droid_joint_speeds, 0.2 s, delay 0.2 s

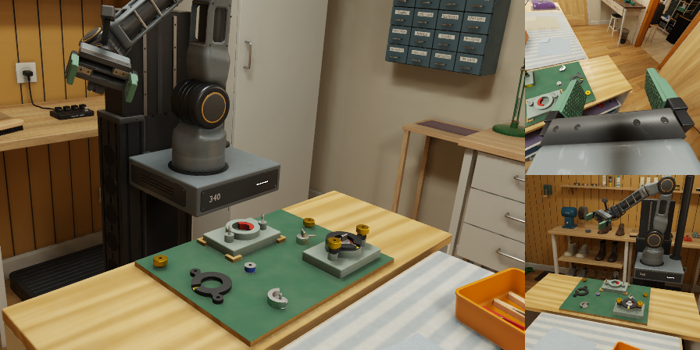R joints 93 -12 139 97 61 36, 205 -356 308, 84 -50 -20, -43 -85 31, 94. Torso joints 478. Base. Camera 1050 -854 482, -63 70 -33, 73 68 6

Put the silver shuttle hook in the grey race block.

[-0.75, 0.57, -0.64, -0.94, -0.08, -0.50, 0.43, 0.000, 0.000, 0.000, 0.00]
